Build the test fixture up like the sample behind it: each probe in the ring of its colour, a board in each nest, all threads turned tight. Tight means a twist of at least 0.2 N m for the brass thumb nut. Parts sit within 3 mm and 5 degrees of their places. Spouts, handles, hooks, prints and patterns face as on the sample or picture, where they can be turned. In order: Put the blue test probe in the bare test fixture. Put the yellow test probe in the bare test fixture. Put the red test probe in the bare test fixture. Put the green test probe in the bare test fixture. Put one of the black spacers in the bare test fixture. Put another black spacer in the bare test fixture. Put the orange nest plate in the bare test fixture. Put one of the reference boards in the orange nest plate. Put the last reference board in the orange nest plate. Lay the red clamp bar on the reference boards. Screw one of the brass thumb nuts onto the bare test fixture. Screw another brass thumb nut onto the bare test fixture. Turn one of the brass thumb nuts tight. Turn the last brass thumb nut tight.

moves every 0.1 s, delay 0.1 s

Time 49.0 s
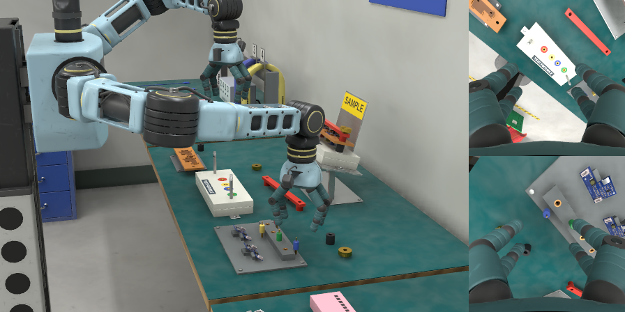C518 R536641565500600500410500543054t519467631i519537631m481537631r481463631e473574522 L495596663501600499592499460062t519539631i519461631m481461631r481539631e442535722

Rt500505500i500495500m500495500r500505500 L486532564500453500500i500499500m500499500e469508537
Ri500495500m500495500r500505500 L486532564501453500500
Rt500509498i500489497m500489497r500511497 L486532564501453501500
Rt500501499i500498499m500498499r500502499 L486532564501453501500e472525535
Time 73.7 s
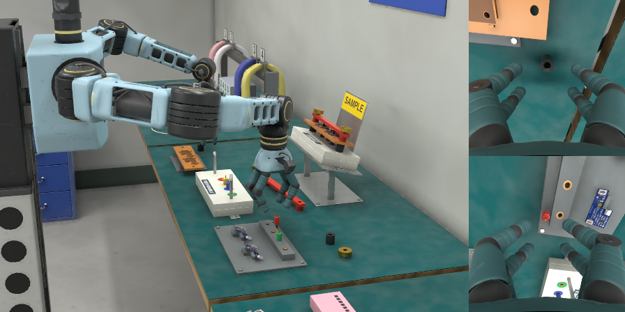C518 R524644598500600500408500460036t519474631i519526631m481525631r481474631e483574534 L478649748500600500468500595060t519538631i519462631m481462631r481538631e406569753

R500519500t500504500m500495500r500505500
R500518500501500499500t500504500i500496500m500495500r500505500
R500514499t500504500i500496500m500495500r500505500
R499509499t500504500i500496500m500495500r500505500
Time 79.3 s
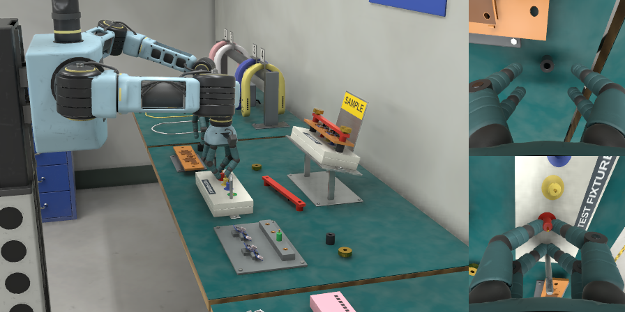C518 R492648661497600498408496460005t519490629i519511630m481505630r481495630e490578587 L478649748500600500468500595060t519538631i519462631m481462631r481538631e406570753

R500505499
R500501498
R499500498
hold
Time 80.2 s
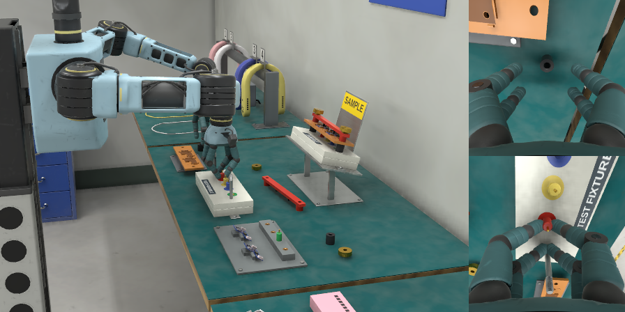C518 R492647661496600498408496460007t519490630i519512630m481505630r481494630e490578586 L478649749500600500468500595060t519538631i519462631m481462631r481538631e405570753

R499497499t500496500i500504500m500504500r500496500
R499486498t500489500i500510500m500514500r500487500
R500474497500501500500t500483500i500516500m500518500r500483500
R503460489500504500500t500489501i500510501m500516501r500485501
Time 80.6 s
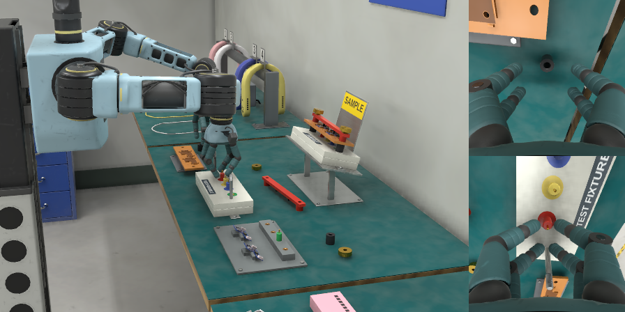C518 R492644661496600499408496460027t519479630i519522631m481516630r481483631e490576586 L478649749500600500468500595060t519538631i519462631m481462631r481538631e405570753

R508453477500506500500
R514455461500508500500
R519463447500510499500r500498500
R523474437500510499500
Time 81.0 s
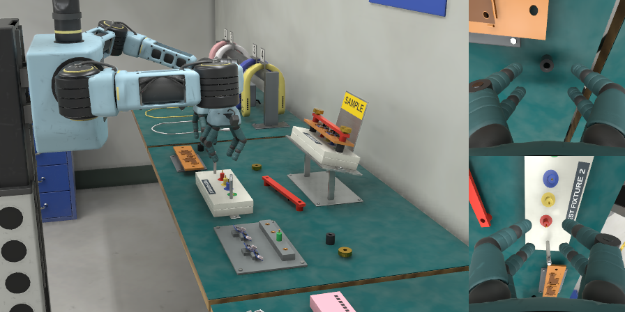C518 R496630651497600499405497468037t519474631i519527631m481525631r481475631e492569575 L478649749500600500468500595060t519538631i519462631m481462631r481538631e405570753

R525482431500510499500m500501500r500499500
R526489429500510500500
R526493428499511500500e487494438
R526495427499511500500
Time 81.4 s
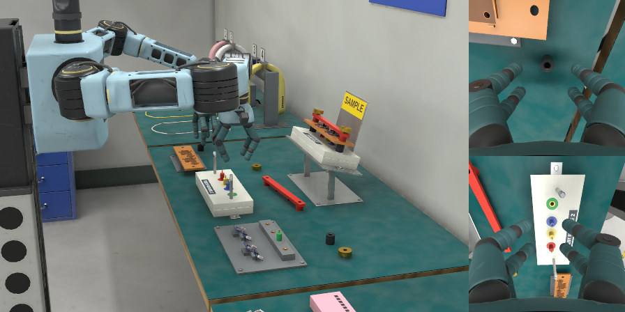C518 R504626630498600501402498479037t519474631i519527631m481526631r481474631e490567554 L478649748500600500468500595060t519538631i519462631m481462631r481538631e405570753

R526496427499511499500
R526497427499510499500
R527498427499510499500
R527500427499510499500
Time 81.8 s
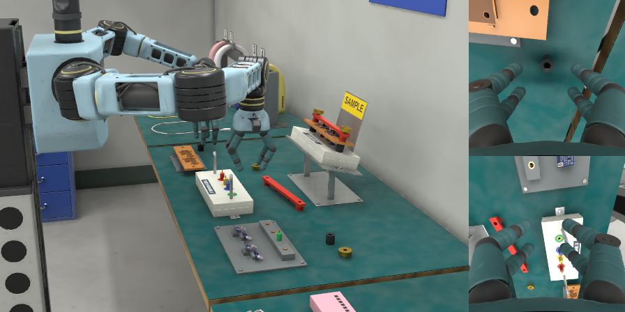C518 R513624607499600501401499490037t519474631i519527631m481526631r481474631e483567536 L478649748500600500468500595060t519538631i519462631m481462631r481538631e405570753

R526504427499511499500
R525513429499511499500
R524523434499511499500
R519534446499510499500
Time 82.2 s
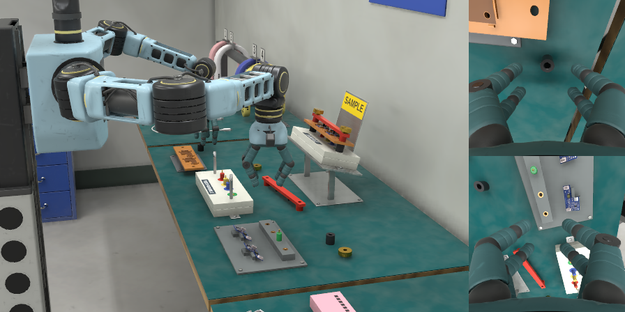C518 R522628585499600501400499502037t519474631i519527631m481526631r481474631e475569524 L478649748500600500468500595060t519538631i519462631m481462631r481538631e405570753

R514541460499508499500
R508540475499506499500
R504534486500505499500
R501522494e502502501
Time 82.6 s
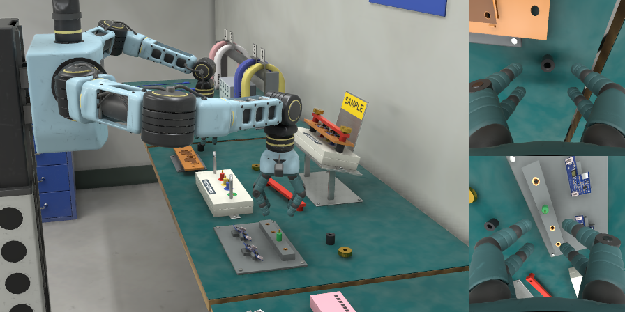C518 R526640575500600500400500510037t519474631i519527631m481526631r481474631e472573521 L478649748500600500468500595060t519538631i519462631m481462631r481538631e405570753

Re501499501
hold
hold
hold
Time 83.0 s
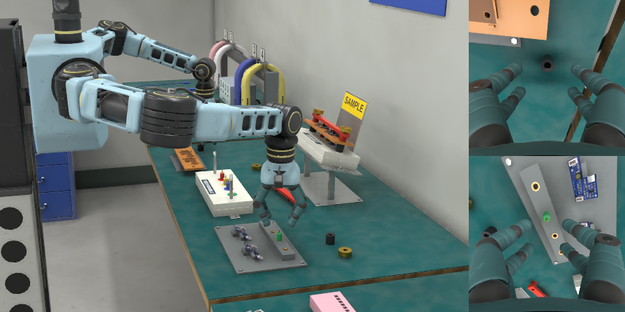C518 R526643574500600500401500511037t519474631i519527631m481526631r481474631e472573521 L478649748500600500468500595060t519538631i519462631m481462631r481538631e405570753

hold
R499508500t500504500i500494500m500495500r500505500
R499515501499499500500
R499519501t500504500i500494500m500495500r500505500
R500518501t500504500i500494500m500495500r500505500
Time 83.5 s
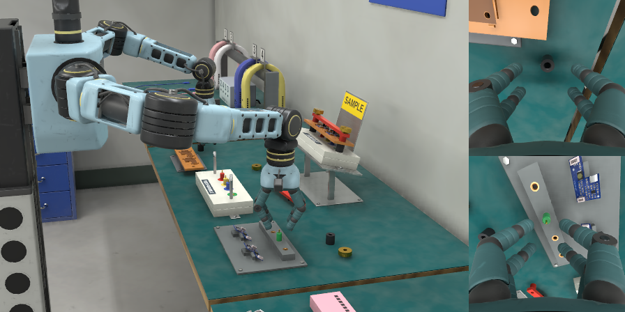C518 R526646575500600500401500511028t519477631i519522631m481522631r481478631e473574522 L478649748500600500468500595060t519538631i519462631m481462631r481538631e405570753

R499514500500500500500t500504500i500494500m500495500r500505500
R499509500t500504500i500494500m500495500r500505500
Rt500504500i500494500m500495500r500505500
Rt500504500i500494500m500495500r500505500
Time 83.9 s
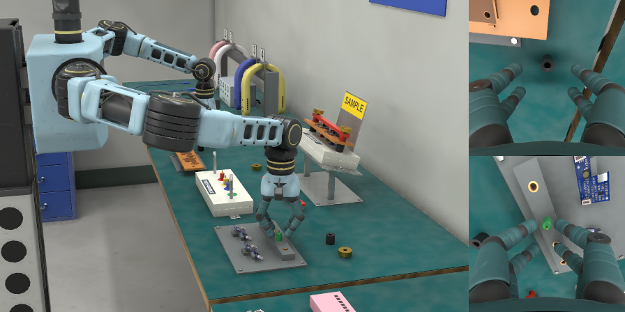C518 R526650575500600500401500511016t519482631i519515631m481516631r481484631e473575522 L478649748500600500468500595060t519538631i519462631m481462631r481538631e405570753

Rt500504500i500494500m500495500r500505500
Rt500504500i500494500m500495500r500505500
Rt500504500i500499500m500495500r500505500
Rt500499500m500495500r500505500
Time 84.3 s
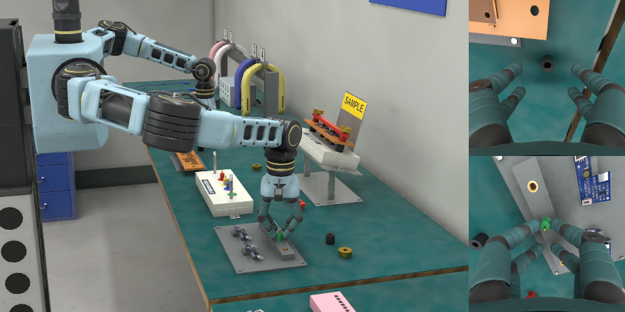C518 R526650575500600500401500511009t519486631i519511632m481511631r481489631e473575522 L478649748500600500468500595060t519538631i519462631m481462631r481538631e405570753

Rm500495500r500505500
Rm500495500r500505500
Rt500506498i500490496m500494497r500507497
Rt500516494i500477488m500481489r500520488
